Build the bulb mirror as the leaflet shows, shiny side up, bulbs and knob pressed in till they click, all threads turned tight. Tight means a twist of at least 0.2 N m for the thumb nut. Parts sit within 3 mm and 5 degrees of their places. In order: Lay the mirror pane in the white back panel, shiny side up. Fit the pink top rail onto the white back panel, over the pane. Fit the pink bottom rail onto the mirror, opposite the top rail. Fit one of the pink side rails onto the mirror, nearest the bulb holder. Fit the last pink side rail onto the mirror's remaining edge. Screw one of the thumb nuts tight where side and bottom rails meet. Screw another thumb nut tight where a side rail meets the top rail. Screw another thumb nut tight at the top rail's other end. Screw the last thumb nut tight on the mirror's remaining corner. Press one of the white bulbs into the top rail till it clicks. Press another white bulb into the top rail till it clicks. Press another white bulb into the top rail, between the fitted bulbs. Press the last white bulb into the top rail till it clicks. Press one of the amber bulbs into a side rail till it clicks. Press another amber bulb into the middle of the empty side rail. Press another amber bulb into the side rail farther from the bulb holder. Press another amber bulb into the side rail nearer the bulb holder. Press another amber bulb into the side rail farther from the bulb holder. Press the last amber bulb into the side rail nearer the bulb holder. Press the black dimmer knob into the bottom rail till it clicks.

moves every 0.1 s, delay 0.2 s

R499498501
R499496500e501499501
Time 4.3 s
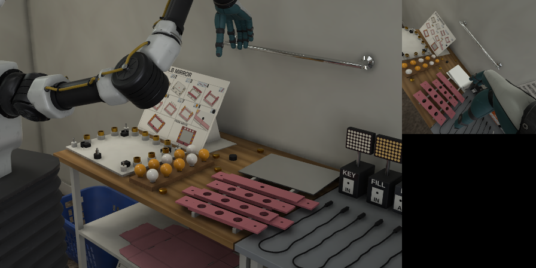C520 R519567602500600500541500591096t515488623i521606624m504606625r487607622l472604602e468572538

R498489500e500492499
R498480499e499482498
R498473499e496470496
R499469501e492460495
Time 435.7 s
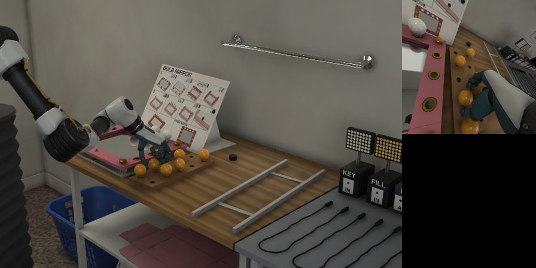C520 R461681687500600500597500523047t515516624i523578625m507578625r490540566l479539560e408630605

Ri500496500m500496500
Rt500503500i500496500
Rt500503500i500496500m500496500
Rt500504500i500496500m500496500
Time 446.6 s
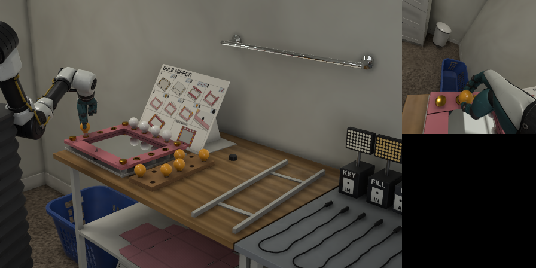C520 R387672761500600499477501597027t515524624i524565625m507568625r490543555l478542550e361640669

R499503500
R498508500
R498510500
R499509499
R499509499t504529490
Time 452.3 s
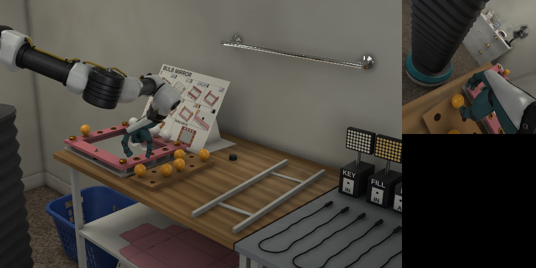C520 R450669675500600500404500529049t515515624i524578625m506579626r490540566l478539559e435594607

R501514500
R501529500
R499532501
R499522501
R499510500
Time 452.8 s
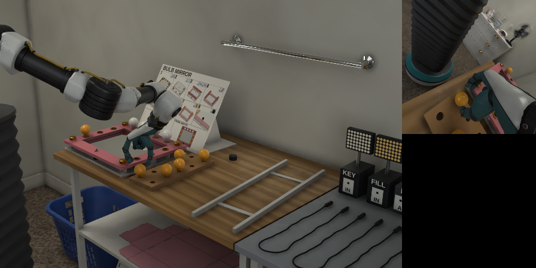C520 R450678675500600501404499529049t515515624i524578625m506579626r490540566l478539559e431605610

hold
hold
hold
hold
Rt500505500i500495500m500494499
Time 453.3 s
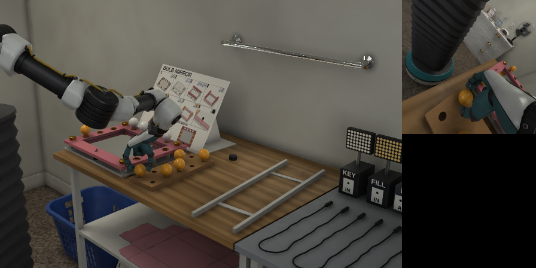C520 R450681675500600500404500529049t515515624i524578625m506579626r490540566l478539559e429608611

hold
Ri500495500
Rt500504500i500495500m500495500
Ri500495500
Rt500503500i500495500m500496500
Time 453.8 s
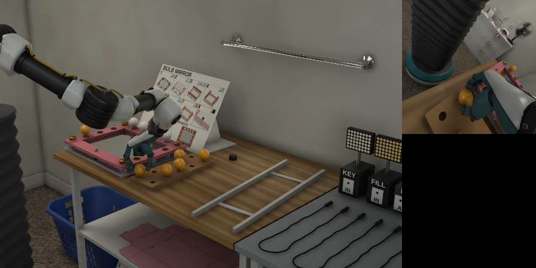C520 R450681675500600500404500529039t515519624i524574625m506573625r490540566l478539559e429608611

Rt500504500i500495500m500496500
Rt500504500i500495500m500496500
Rt500501500i500499500m500501500
R499499500t501515497i499493498m500494498r500500498l500500499
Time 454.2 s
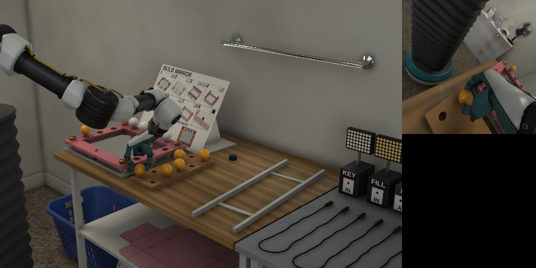C520 R450681675500600500404500529032t515522624i524568625m506569625r490540566l478539559e429608611

Rt503530490i498487495m499487494r500500497l501500497
Rt505540484i497481493m499481492
Rt505538484r500500497
Rt505538484i497479493m500480491r500500497l501501498
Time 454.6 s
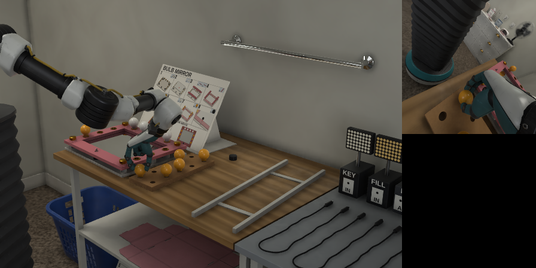C520 R450681675500600500404500529029t515524624i524567625m506568625r490540565l478539558e429608611

Rm500479491l501501498
Rr500500497l500500498
Rl500500498
Rt504537484r500501497l500500498
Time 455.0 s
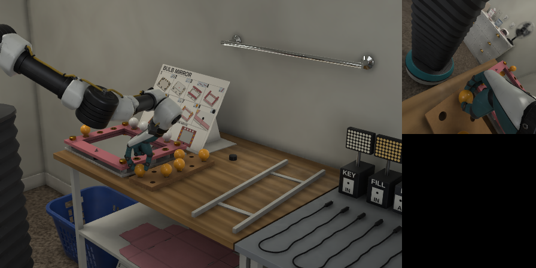C520 R450681675500600500404500529027t515525624i523567625m506568625r490540561l479540555e429608611

R499497500
R499494500r500501498l500501498
R499489500
R499483500r499501498
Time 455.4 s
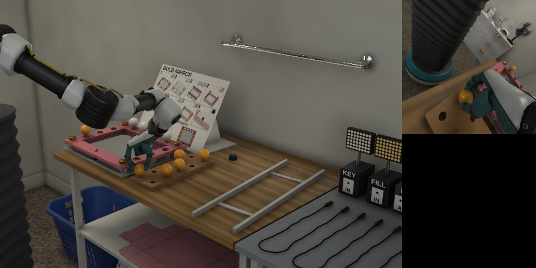C520 R450680675500600500404500529027t514526624i523567625m506569626r490541558l479540553e430608611

R500473501500501500500
R500466506500503500500l500501499
R503469525500510500500r500502499
R507479547500519500500
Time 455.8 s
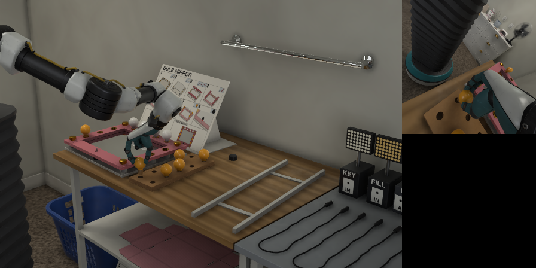C520 R450673675500600500405500530027t514526624i523567625m506569626r490542556l478541551e432602609

R510489563500525501500
R511496567500527500500
R510501561500524500500
R508503550500520499500
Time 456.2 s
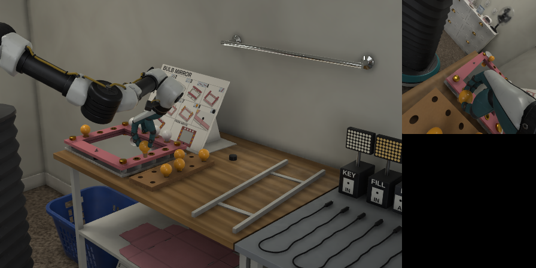C520 R454666694499600500416499554027t514526624i523567625m506569626r490543556l478542551e432606617

R504506530500513499500
R501507514500507499500
R500505503
hold
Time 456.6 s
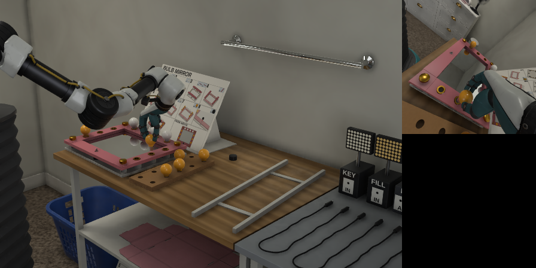C520 R456668711499600500431500572027t514526624i523567625m506569626r490543556l478542551e425617635

hold
hold
Rt506537485m499478490
hold
hold
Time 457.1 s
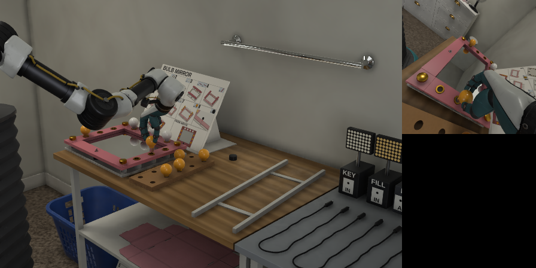C520 R457669712500600500432500573027t514526624i523567625m506569626r490543556l478542551e424618636

R498503499
R497508499
R497507500
R498502500
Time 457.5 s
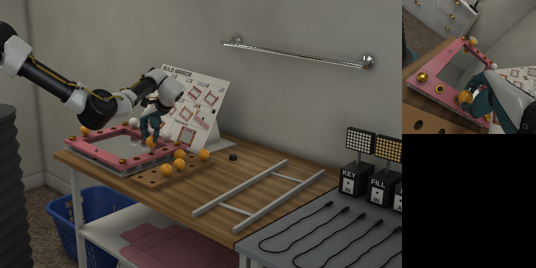C520 R457670712500600500432500573027t515525624i523566625m504568626r490543556l478542551e424618636

hold
hold
R499503499
R499507499
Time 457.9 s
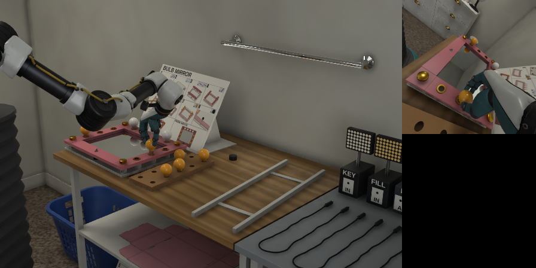C520 R456672712500600500432500573027t515525624i523566625m504568626r490543556l478542551e423619636

R499509500
R499508500
R498510499
R499513499t503537484i498480493
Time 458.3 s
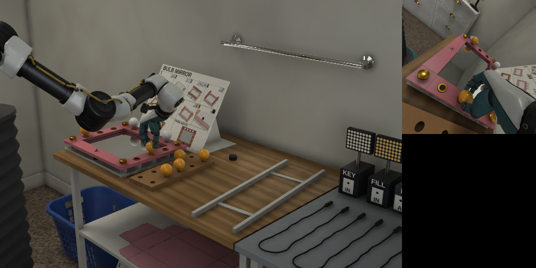C520 R456674712500600500432500573027t516525624i523566625m504567625r490543556l478542551e423620638

R499513499t504538483m501481491
R499511500
R499503499
R499496499
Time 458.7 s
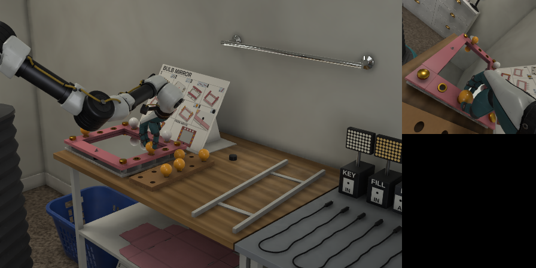C520 R456675712500600501432500573027t516525624i524566625m504567625r490543556l478542551e422620638

R498495499
R498495499
hold
hold
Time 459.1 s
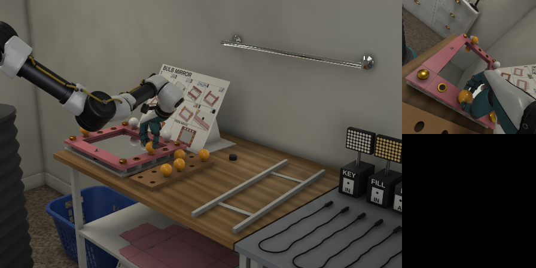C520 R456674712500600500432500573027t517525624i524566625m505567626r490543556l478542551e423620637

Rt501520494i498490497m500490496
Rt501500500i500500501m500499500
Rt500498500i500502500m500502500
Rt500496500i500504500m500504500
Rt500490499i500510499m500511499r500499502l500499501
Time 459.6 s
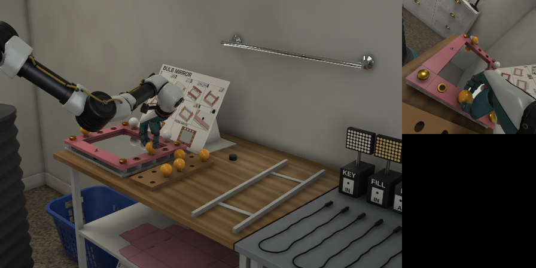C520 R456674712500600500432500573028t517524624i525567626m505568626r490543556l478542551e423620637

Rt499490500i500511500m501510500r500496503l501498505
R499499500t499493501r500499505l500499504
Rt499498501i499503500m501502500r500499504l501498504
Rr500500506l500499504
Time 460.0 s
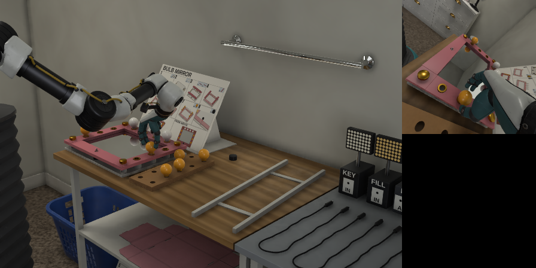C520 R456674712500600500432500573048t516515623i525577625m505578625r490541558l478540553e423620637

Rr500499505l501499504
Rr500500504
Rr500500502
Rl500500501
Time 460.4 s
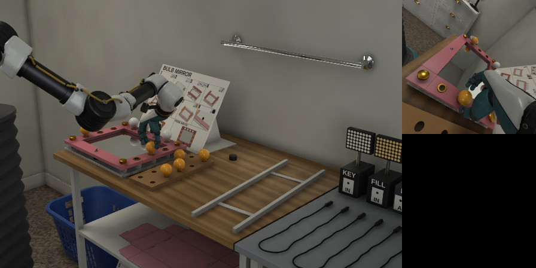C520 R456674712500600500432500573049t515514624i524578625m506579625r490540564l479539558e423620637

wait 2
R499493499
R502486499500502500500
R513479498500509500500
R526476496500516500500
R539482494500523499500
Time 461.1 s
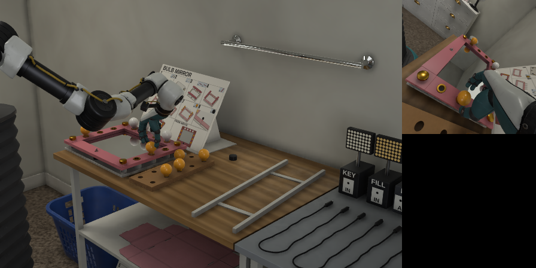C520 R457672712500600500432500574049t515514624i524578625m506579625r490540566l478539559e424619636

R546491493500528500500
R544500494500527500500
R536504495500522499500
R522506497500514499500
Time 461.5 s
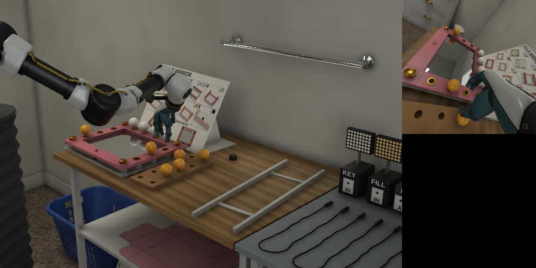C520 R471665710500600500456500590049t515514624i524578625m506579625r490540566l478539559e428613633

R510506498500507499500
R502504499
hold
hold
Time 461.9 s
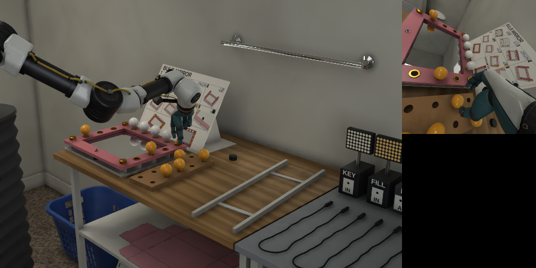C520 R482668709499600500477500597049t515514624i524578625m506579625r490540566l478539559e429612636

hold
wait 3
R498515500
R498530500500501500500
R498532500
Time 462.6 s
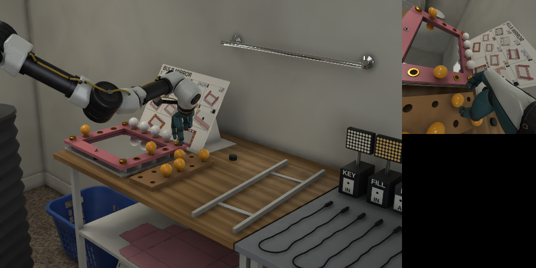C520 R482669709500600500477500597049t515514624i524578625m506579625r490540566l478539559e428612636

R499521500
R498510499
R497502499
hold
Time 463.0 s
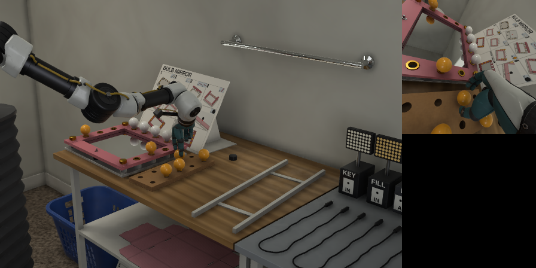C520 R482680709500600500478500598049t515514624i524578625m506579625r490540566l478539559e426615642

hold
hold
hold
hold
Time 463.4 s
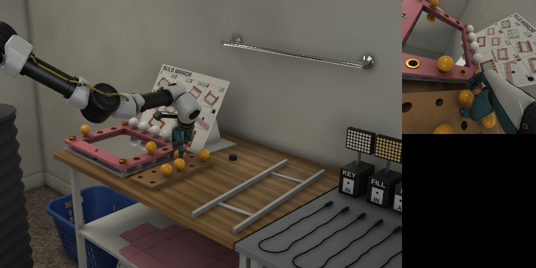C520 R482681709500600500478500598049t515514624i524578625m506579625r490540566l478539559e425615642

hold
R498497499
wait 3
Rt500505500i500495500m500495500
hold
Rt500505500m500495500
Rt500504500i500495500m500495500
Rt499504500i500495500m500495500
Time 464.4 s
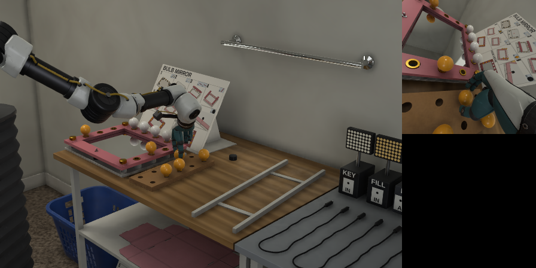C520 R482681709500600500478500598041t516518624i524574625m506575625r490540566l478539559e425615642

Rt499504500m500495500
Rt500504500i500495500m500495500
Rt500499500i500495500m500499500
Rt500499500
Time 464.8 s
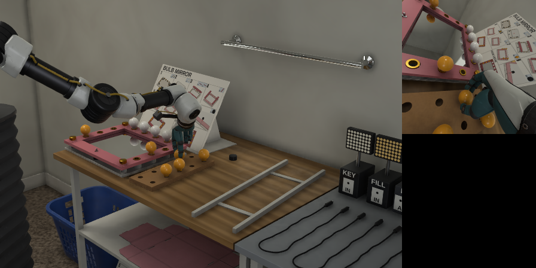C520 R482681709500600500478500598033t515522625i524569625m506570626r490540566l478539559e425615642

Rt501510498m500496498
Rt502526493i499492497m500489496r500500498l501501498
Rt503528492i499491497m500488496r500500497
Rt502527492i498488496m500487495l501500497
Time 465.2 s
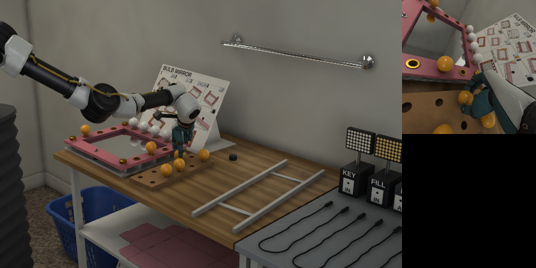C520 R482681709500600500478500598030t515522624i524567626m506568625r490540566l479539559e425615642

Rt503528491i498487496m500485494r500500497l501500497
Rr500500497
Rt503527491l500500498
Rm499485494r500500497l500500498
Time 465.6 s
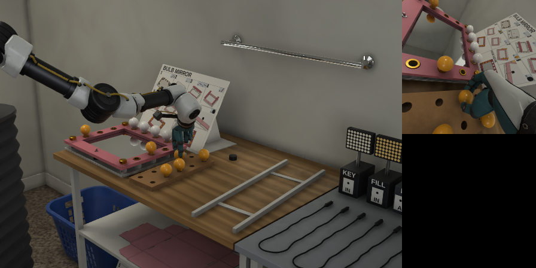C520 R482681709500600500478500598028t515525624i524567625m507568625r490540562l479539556e425615642

hold
R498496499r500501497l500501498
R498493499
R499487499
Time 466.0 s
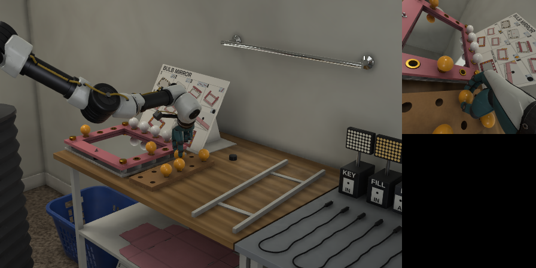C520 R482681709500600500478500598028t515525624i524567625m506568625r490540559l479540554e425615642

R498482499r499501498l500501498
R498472499
R497462500
R494453502r500502499
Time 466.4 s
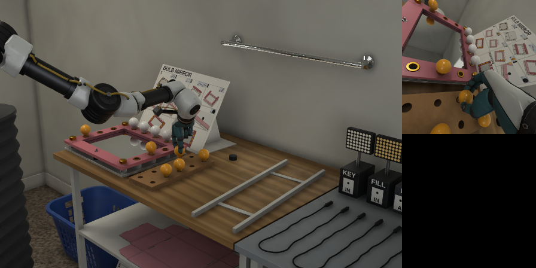C520 R482675709500600500478500598028t515525624i524567625m506568625r490541556l478541551e427614638

R487452508
R471465521
R455480534t503529490i498486495m500484493
R444493542t504531489i498485495m500483493
